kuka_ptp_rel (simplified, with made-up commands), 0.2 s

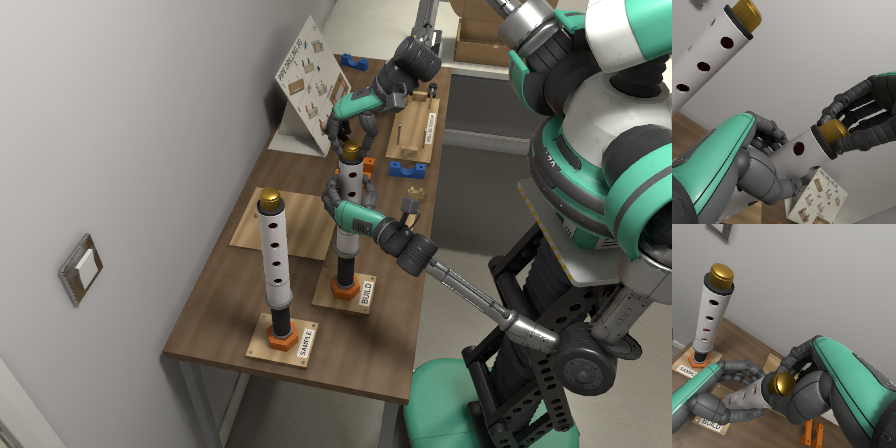R joints 131 47 -119 126 76 -80 99, 425 -149 447, 0 1 -100, 93 -37 0, 27, tips 15 25 124, 21 66 126, 4 67 126, -12 60 122, -28 62 110. L joints 11 12 -39 105 60 -20 50, 428 -147 369, -5 -100 2, -100 5 0, 42, tips 15 -14 125, 21 -71 125, 3 -72 125, -13 -72 122, -28 -69 109. Torso joints 445. Base. Camera 588 718 1114, -11 -70 -70, -99 14 1

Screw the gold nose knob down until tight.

R: PTP_REL {A1 -1.56, A2 -7.42, A3 0.95, A4 -5.85, A5 6.35, A6 -9.62, A7 17.09}
R: GRIP(11.8)
L: PTP_REL {A1 -0.08, A2 -0.18, A3 0.06, A4 0.06, A5 -0.33, A6 -0.15, A7 0.14}
L: GRIP(27.3)
